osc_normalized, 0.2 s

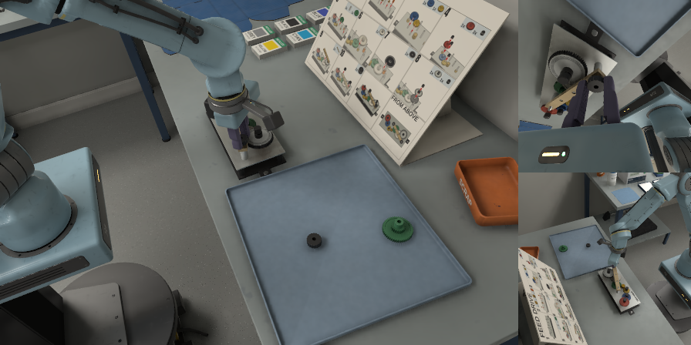R 503 -123 88, 0 0 -100, -71 -71 0, 23. Base. Camera 396 -674 589, 16 67 -73, 92 -36 -12

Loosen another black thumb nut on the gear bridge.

[0.011, -0.011, 0.000, -0.007, -0.003, 0.369, 0.62, 0.000, 0.000, 0.000]
